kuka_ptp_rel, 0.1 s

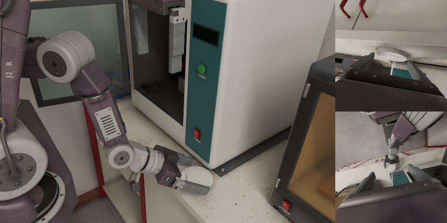R joints -7 8 75 0 96 7, 379 -149 1290, 0 0 -100, 0 100 0, 110. L joints -53 68 98 43 -45 -12, 490 -176 905, 79 -25 -56, 31 95 1, 110. Torso joints 747. Camera 82 -604 1506, 49 68 -54, 82 -58 0

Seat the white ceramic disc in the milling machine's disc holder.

R: PTP_REL {A1 0.01, A2 0.09, A3 -0.09, A4 0.00, A5 0.02, A6 -0.01}
L: PTP_REL {A1 0.03, A2 0.03, A3 -0.06, A4 -0.02, A5 0.05, A6 -0.02}
L: GRIP(80.1)
